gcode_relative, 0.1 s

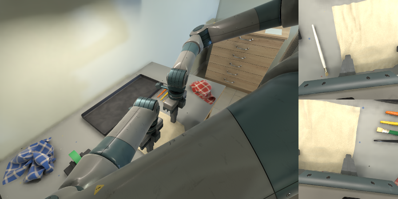R 410 94 793, 0 -1 -100, -2 -100 1, 0. L 406 299 793, 0 0 -100, -1 -100 0, 0. Base. Camera 194 531 1378, 48 -56 -67, -79 -61 -5

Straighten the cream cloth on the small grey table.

T2 G91 G1 X0.1 Y5.0 Z-0.3
